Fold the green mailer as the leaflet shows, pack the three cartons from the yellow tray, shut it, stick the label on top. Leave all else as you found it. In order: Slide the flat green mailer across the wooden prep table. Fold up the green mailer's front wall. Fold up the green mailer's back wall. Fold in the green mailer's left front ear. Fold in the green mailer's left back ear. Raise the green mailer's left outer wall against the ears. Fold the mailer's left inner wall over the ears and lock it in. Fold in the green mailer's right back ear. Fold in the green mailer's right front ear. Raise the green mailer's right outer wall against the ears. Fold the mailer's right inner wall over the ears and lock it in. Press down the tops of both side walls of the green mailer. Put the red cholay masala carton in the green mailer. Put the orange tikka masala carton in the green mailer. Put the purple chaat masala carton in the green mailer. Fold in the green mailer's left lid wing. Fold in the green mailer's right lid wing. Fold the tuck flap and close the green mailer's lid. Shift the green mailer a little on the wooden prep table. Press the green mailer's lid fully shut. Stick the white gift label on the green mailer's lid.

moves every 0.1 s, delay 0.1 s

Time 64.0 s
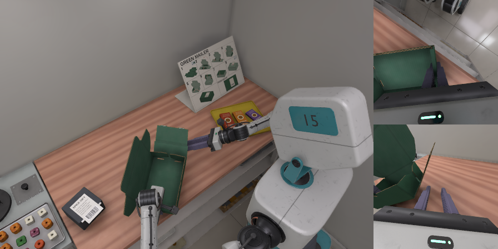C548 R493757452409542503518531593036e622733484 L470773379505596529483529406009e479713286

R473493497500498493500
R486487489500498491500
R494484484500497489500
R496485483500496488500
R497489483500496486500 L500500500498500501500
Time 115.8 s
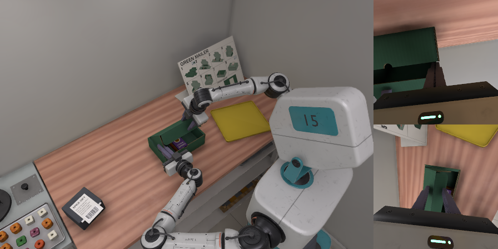C548 R497740472476592532555540427038e587676466 L466754451441521578421501439002e473730332

hold
R500502500
hold
hold
L500499500500501499514
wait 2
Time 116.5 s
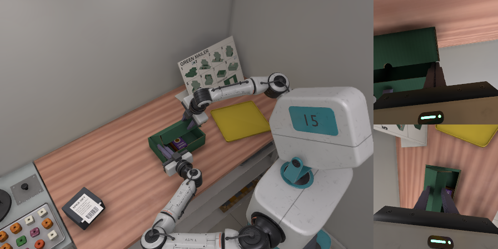C548 R497740472477592532555540426037e587676466 L466754451441521578420501440002e473730332

hold
hold
L500502500500500500500
L502501497
L505499493
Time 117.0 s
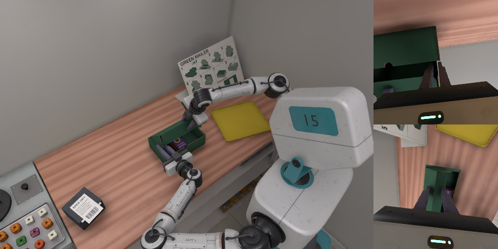C548 R497740472477592533555540426037e587676466 L466754451441521578420501440016e473730332

L509497486
L516495478e498498487
L512494473e498496482
L501495473e498495475
L488497475500501500500e498491467
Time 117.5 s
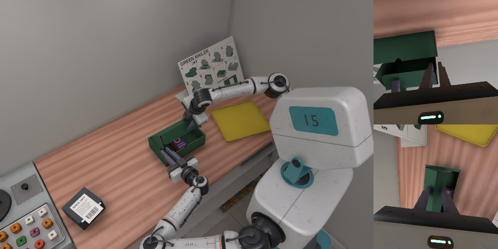C548 R497740472476592532555540426037e587676466 L472751440441521578420501440016e473729325

L478496478500504500500e499485458
R500503500501500501500 L475494482500508500500
R501505499502500502500 L478491485500513500500
R502506498504500503500 L481488486500516500500
R503508498506500504500 L482488486500516500500
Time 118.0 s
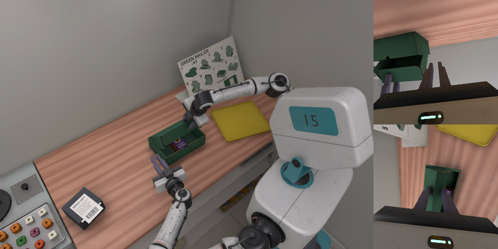C548 R498741471474590535554543428037e587676467 L461747429454521586412501453016e474721302

R503510497507500505500e506494501 L486490489500514499500
R504512496508500506497 L491493493500510500500
R504513496509500507508 L495496496500506500500
R504513496510500507500
R503513497508500506500
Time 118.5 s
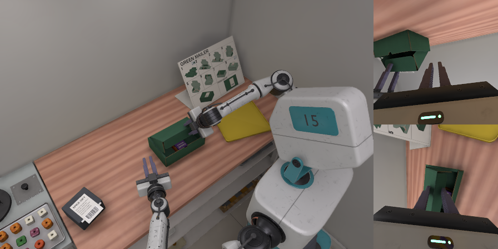C548 R500746469464580549547561436037e590673467 L455743424471521594404501471016e478714288

R503512497506500505500
R503509498503500503500
R501505499501500500490
R501502500500500499509
R500501500500500500490
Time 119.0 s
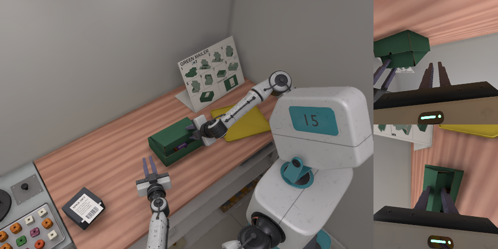C548 R501750468459573555543569442036e589674466 L455743425471521594404501471016e478714288

R500501500500500500490
R500501500499500499504
hold
hold
R500500500500500500500
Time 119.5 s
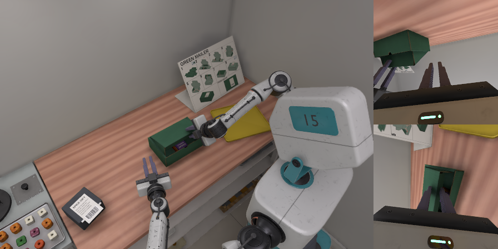C548 R501750468459573555544568442028e588674466 L455743425471521594404501471016e478714288

hold
R499499501500500500497
hold
R500502500499500499509
R502505500496500498500
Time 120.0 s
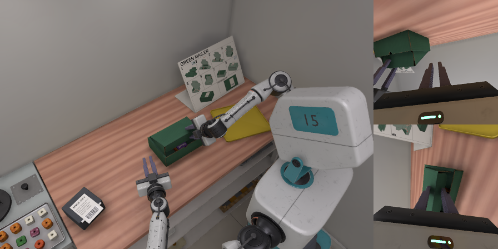C548 R501750468460573555544568442035e588674466 L455743425471521594404501471016e478714288

R503507499492500495513
R504507498488500491500
R503505496485500489500
R503504495484500489497
R503504495484500489500
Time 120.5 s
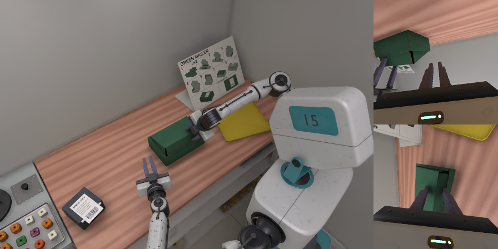C548 R502752466471587539552549430048e589677468 L455743425471521594404501471016e478714288

R503504496484500489500
R503504497485500489500
R503505497485500488500
R502506497485500488500
R501507498485500489500
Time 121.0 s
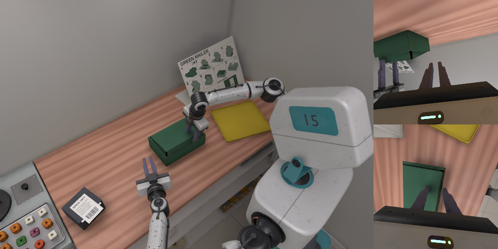C548 R504754465492599511559514420046e584684468 L455743425471521593404501470016e478714288

R501508499486500490500
R500509499489500492503
R500508499493500494500
R500508499495500497500
R500510500497500498500
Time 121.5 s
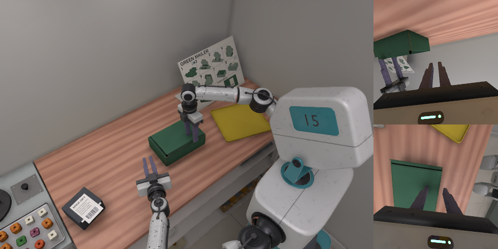C548 R504756464507599491559488420048e574692462 L455743424471521594404501470016e478714288

R500511500498500498500
R500512500
hold
hold
R500509500
R501505499
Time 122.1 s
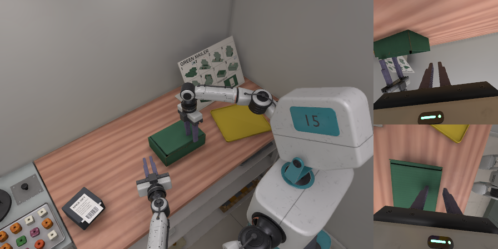C548 R504756464507599489559487420048e573693461 L455743424471521594404501471016e478714288

R502497497e500495499
R503489496
R503482495
R503480496
R503485497
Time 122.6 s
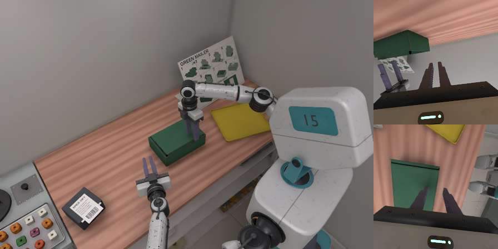C548 R505750462508599488559486420049e574690460 L455743425471521594404501471016e478714288

R502491498
hold
hold
hold
R501501502503500502460 L500500500500500500484
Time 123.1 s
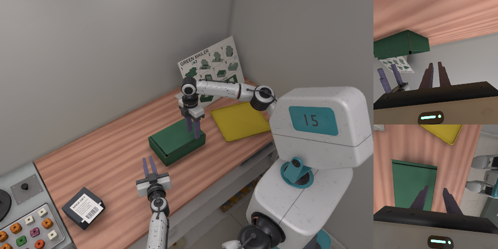C548 R506747462508599488559485420049e574688460 L455743425471521594404501471016e478714288

R502501505507500505460
R503501509511499510460
R504502511514499514500e537481523
R505501512516499515500e538482520
R506501511516498515470e536487517
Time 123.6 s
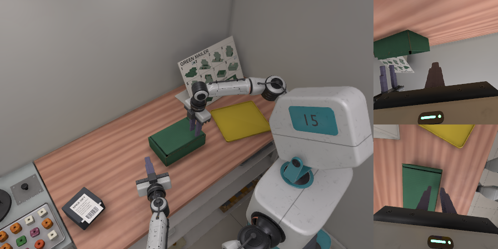C548 R507747466491599508560512421019e586682469 L455743425472521594404501471000e478714288

R506501511516498515500e532488513
R506500511516498515500
R505500510516498515500
R506500511517499515500 L500501501
R506499511517499515500 L503503505499499500500
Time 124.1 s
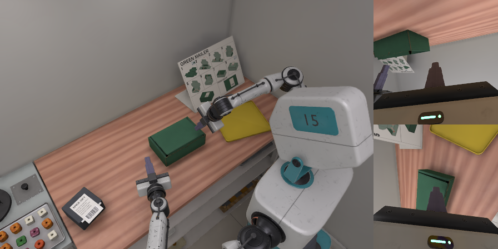C548 R510747472462585537552553433000e603676476 L455743425472521594404501471000e478714288

R506497510516499515500 L506505510497497499500
R506497511516499515500 L510508518495495498500
R507498511516498515500 L514512524493493498500
R509504509512499512500e506511506 L517515527491492498500
R511510507508499508500e504511505 L517515526491493497500
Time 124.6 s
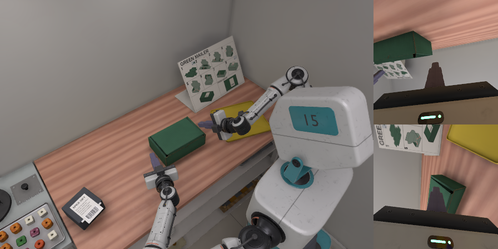C548 R514746478441558556535581453000e611678479 L459747432465528590407501464000e474714298

R510515505 L515514520494495498500
R508518503502500501500 L512513513497497499500
R503516501 L508510507
R499511499 L505506504
R498505499 Le500499504
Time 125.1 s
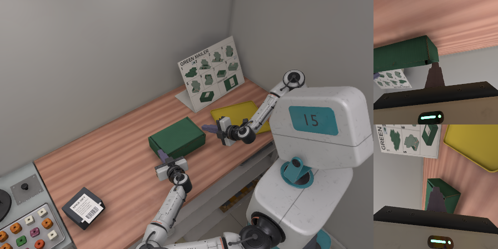C548 R518755480437549560529587460000e611685482 L467755442459538583410500456000e470716316

L501501501
R498500499 L502500501
R497501498 L503500502
R497500498 L503500502
R497500498 L503500502
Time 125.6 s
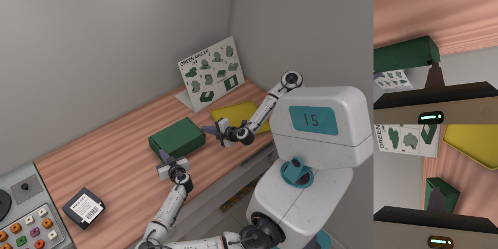C548 R517756479437549560529587460000e609686482 L468755443459537583410500456000e470716317

R498500498
R499500499 L502500501
R499499499 L502499501
R499498499 L501498501
R499496499 L501496502
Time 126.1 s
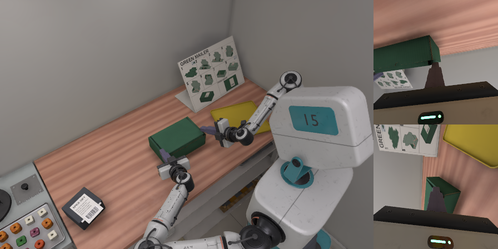C548 R516756479437549560529587460000e608686482 L469755444459538583410500456000e470716318

R499494500 L501495502
R499494500 L501494501
R499494500 L502494501
R499495499 L501495501
R499497500 L501497501
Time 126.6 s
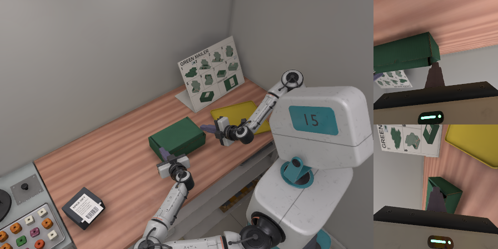C548 R516753479437549560530587460000e609684481 L469752444459538583410500456000e470715318

R502498502 L498498499
R506499504 L495499496
R511503506 L490503491
R513508507e512502503 L489509490
R510517504e505508503 L493517493e502505493
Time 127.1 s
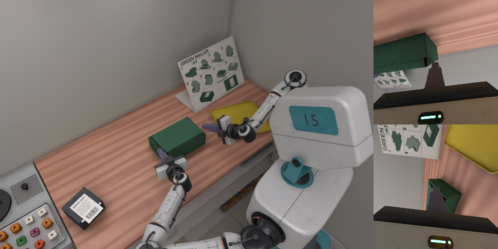C548 R520753481437549560529587460000e613684482 L466753441459537583410500456000e470715315

R504523500e497520505 L498524496
R501525498e495526506 L501525498
R500522498e494522504 L503523500
R497514496 L505514502
R494506495 L506506504
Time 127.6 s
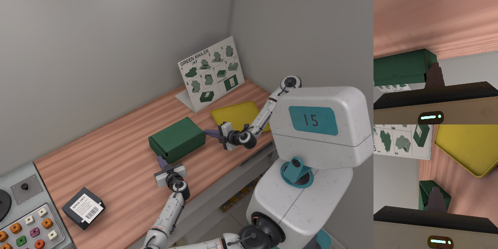C548 R521765481437549560529587460000e612694485 L466765440459537583410500456000e471720314

R495501496 L505502504
R497500497 L504501502
R497499498 L503500501
hold
hold
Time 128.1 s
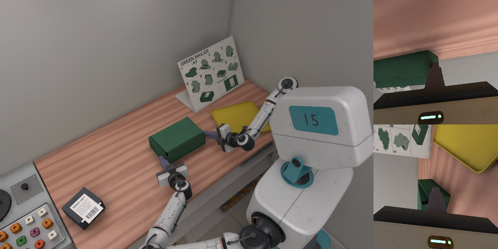C548 R520766479437549561529587460000e609695484 L467765441459537583410500456000e471722316

hold
R498497499497499498500 L502497502498501498500
R497493500495499496500 L500494504495501496500
R496488503492499495500 L499488506492501495500
R495486505489500493500 L498485507489501493500
R494484506487500492500 L497483509488501491500
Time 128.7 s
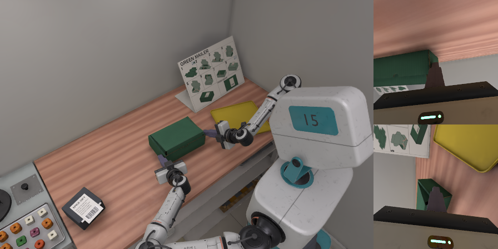C548 R519763480440557557534582454000e612691484 L466763442461545580411501455000e470716318

R493484507487499491500 L497483509488501491500
R493484508487499491500 L496484510488501491500
R492485508487499492500 L495484511488500491500
R492486509488500492500e497489495 L495484511488500491500
R492487509488500492500e492492495 L495485512488501491500e507478527
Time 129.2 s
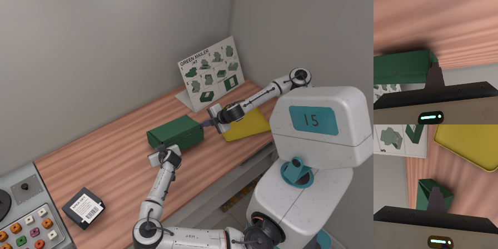C548 R515755485452578540546562436000e616682482 L463755447470569566411506454000e470700328

R491487510488499492500e489497496 L494486513488501491500
R490489511488499492500 L494486513488500491500
R490491511488500492500 L493487514489500491500
R490492511488500492500 L493488515489501491500
R491493511488500492500 L494491514489501491500
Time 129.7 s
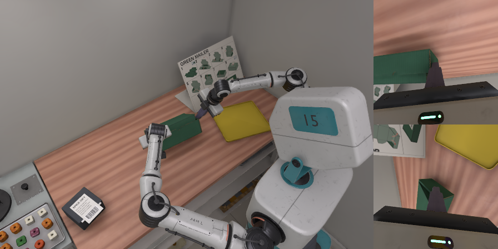C548 R511748491466592521555537425000e609681480 L458749453484586548413510452000e475692346

R491494511489500493500 L495492514490500492500
R492496509491500494500 L495493512493500494500
R495498506494500496500 L498495509495501495500
R497499502497500498500 L501497506497501497500
hold
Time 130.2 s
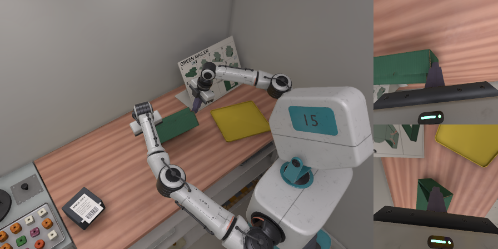C548 R507745496478597504558516420000e594685475 L454746458495595532414513450000e487692369

hold
R500499496499500499500 L504497499500500499500
R502498493497500498500 L506495496499500498500
R505497488496499498500 L509493493497501497500
R508496485495499497500 L511492489495501496500
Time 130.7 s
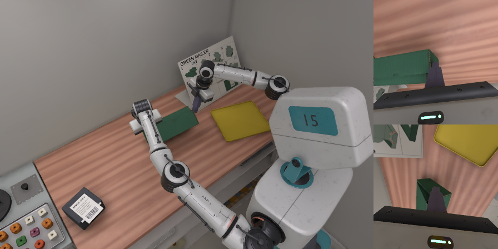C548 R507744496481598500558512420000e592685474 L455745457497596529415513449000e489692371

R509496485494500496500 L513493488495501495500
R508498485494500496500e499497498 L512495488495501495500
R506499487495500497500 L510497491496501496500
R504499491496500498500 L508497495497501497500
R502500494 L506498498
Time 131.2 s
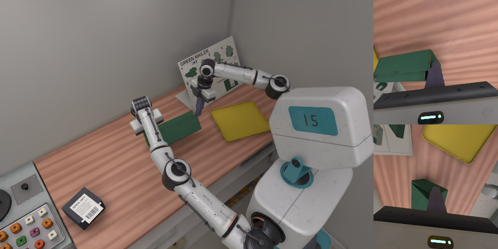C548 R512742489487599491559500419000e592684474 L459742451504598519415513448000e490690372

hold
R501502496503500502500 L504500499503500501500
R503504493506500504500 L506501496506500503500e475494463
R506505488508501505500 L509503491510501505500
R507506487510501507500 L511506488511501506500
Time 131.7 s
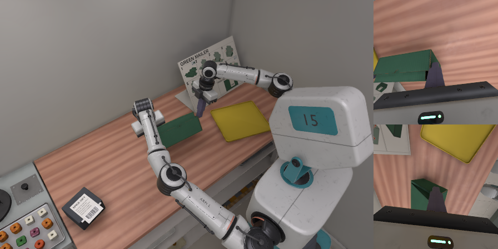C548 R513743487485599493559504420000e596683476 L460743449502598521415513448000e485689365

R508508485512500508500 L512508487512501506500
R509509484513500509500 L512509487514501507500
R510510483514500509500e525488502 L513510485516501508500
R510511483514500509500 L513511485516501508500
R509512484514500510500 L512512486515501508500
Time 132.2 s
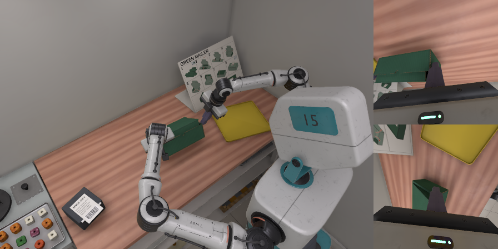C548 R518748479471594517556531423000e612678479 L465748441487589544413511452000e473691336

R509514485514499510500 L511514488515501509500e496509464
R509515485515499509500 L511515489515501509500e497513467
R508516486515500510500 L510515489515501509500
R506517487514500510500 L509517490515501508500
R506518488514499509500 L509518492515501508500
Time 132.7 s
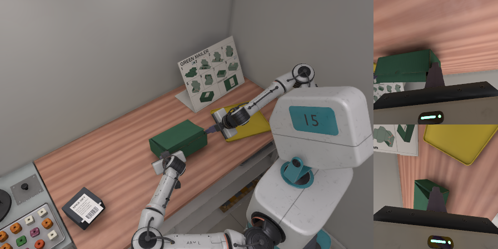C548 R523755472455579542548561437000e615675479 L470757434472570566411508455000e471698317

R505516489513499509500e477510498 L508516493514501508500
R503511492509499507500 L506511496511501506500
R502506495505499505500 L503506497506501503500
R505503499 L499501497503501502500
R508496503 L491497493502501502530
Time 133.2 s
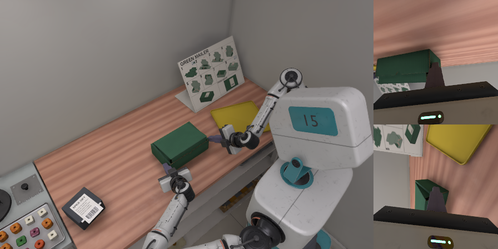C548 R526762468445562556538578451000e605680478 L473764430465551579410506456000e471712308

R509485506 L482493485502501502500
R507473504 L477488479504502504500e509493465
R504463502499500500500e524477495 L475483474506502506500
R498464499495501499513e520477493 L477483475505502506500
R489476494487503498500 L483487481504501505500
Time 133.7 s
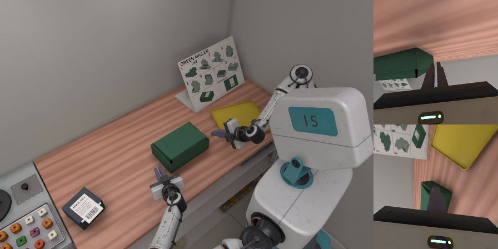C548 R530751470444562555538578450000e616674478 L464759421464543583409503459019e476711293

R481490490480504497500 L489493489503501503500
R475498488476504497500 L495497496
R473502485473504497500
R473503483472504497500
R473502483472504497500
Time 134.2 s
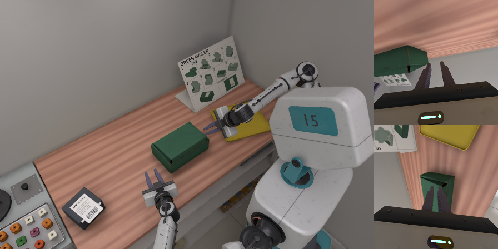C548 R519745464451582531537551423013e616672478 L458755415464537585408500461030e480710285

R474501483472504497500
R476503485475504497500
R480507488479504498500
R486511491486503499500e488515502
R494516496494501500500e494509501
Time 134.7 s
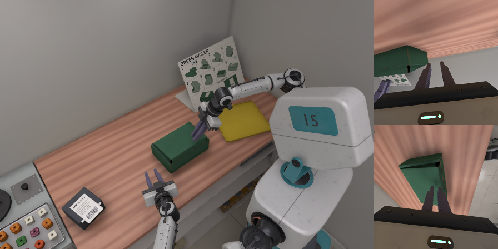C548 R505747455458590491532505406013e606683480 L458755415464537585408500461030e480710285

R499518499e498507502
R500517500500500500500e499506502 L500500500
R500514501
R500511501
R500506500
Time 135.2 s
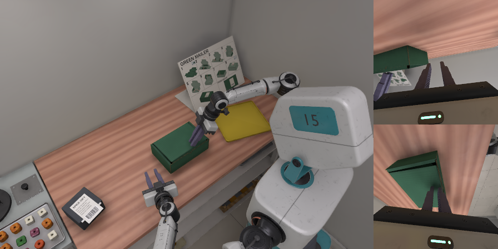C548 R504755454458590486531500405013e604687481 L458755415464537585408500461030e480710285

hold
hold
R499501502500498500500
R498500504500496500500
R496500506500494500500
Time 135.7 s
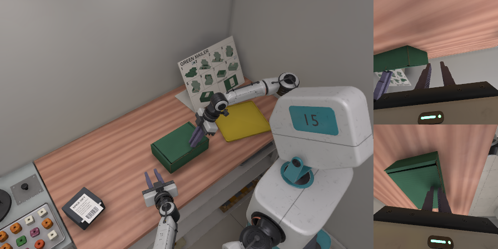C548 R503756454458590486533500406013e604688481 L458755415464537585408500461030e480710285

R495500507500493500500
R497503504500495500500
R499506502
R500506501
R500505501
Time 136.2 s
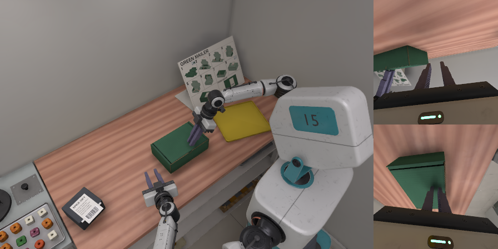C548 R502757457460590482541500409013e603691481 L458755415464537585408500461030e480710285

hold
hold
hold
R500496501 L495500495497500503510
R501490502 L490500489494500508500
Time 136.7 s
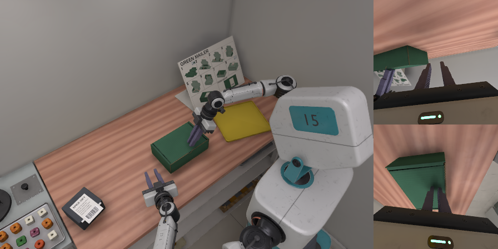C548 R502758457460590482541500409013e603691481 L458755415464538585408499461030e480710285

R503485511 L483499480490501514500
R507483522 L477499473486502520500
R512485534e514497504 L473499470484502522500
R515488543e516500505 L472499468484502523500
R515490545e514502504 L472499468483502523500
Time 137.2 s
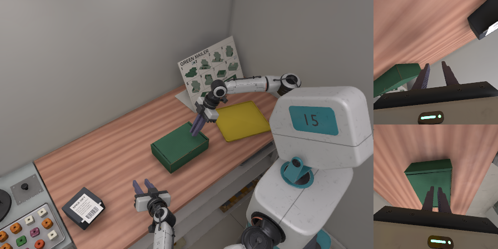C548 R506750469460590482541500409013e607690482 L447755401452543576414461468040e484708278

R514491542500499500500e510503503 L472498468483502523500
R511493532 L471498468483502523500
R507496519 L472498468484502523500
R503499509 L472500466484502523500
L471502463484502523500
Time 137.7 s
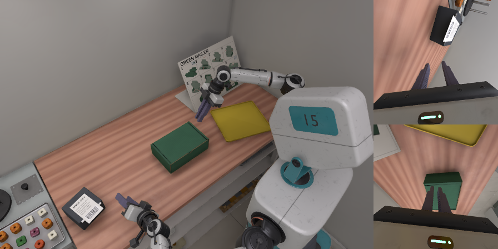C548 R512747486460590481542500409013e612691484 L431754383436541565440421491040e492710269

L472505461484502523500
L474507461485502521500
L481507470488501516500
L488505480493500510500
L494502491497500505500
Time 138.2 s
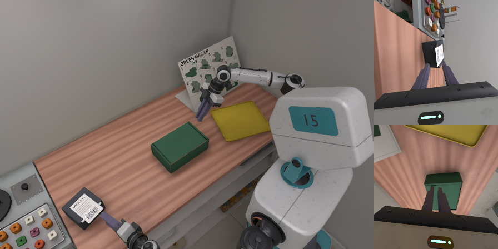C548 R512747486460590482542500409013e612691484 L418757364425532557473405517040e500711262

hold
hold
hold
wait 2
L500499500
hold
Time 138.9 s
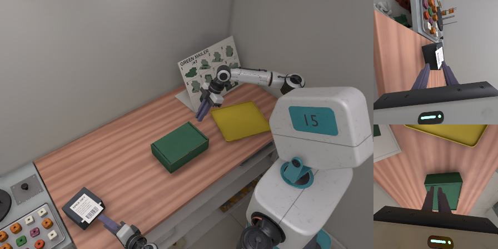C548 R512747486460590482542500409013e612691484 L417757363424531557475405518040e501711261

hold
hold
L498500502
L494500505
L489500508
L485500511
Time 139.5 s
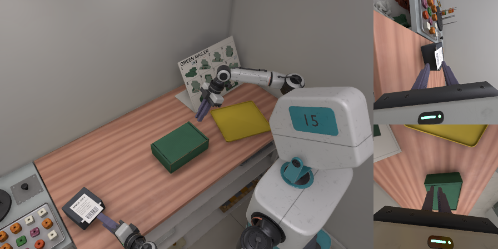C548 R512747486460590482542500409013e612691484 L415757364424531557475405518040e500711262

L483500512
L483500512
L487500509
L492500505
L496500502
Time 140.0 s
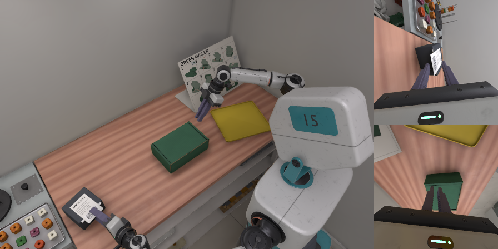C548 R512747486460590482542500409013e612691484 L407757370424531557475405518040e492710269

hold
hold
L501499500500500500460
hold
L500500500
hold
